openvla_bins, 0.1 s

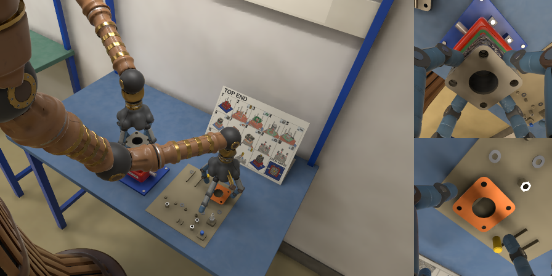R 54 202 1318, -9 71 70, -84 -43 33, 103, tips 0 -61 179, 143 0 160, 0 61 179, -146 0 157. L -275 12 1268, -9 71 69, 53 -55 64, 80, tips 0 51 178, 50 1 178, 0 -48 178, -49 0 178. Base. Camera 1108, 9 -71 -69

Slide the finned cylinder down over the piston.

128 128 128 128 128 128 134 128 128 128 128 128 128 128 128 128 128 128 128 128 129 129 128 128 128 85 128 128 128 128 128 128 128 128 128 128 128 128 128 128 128
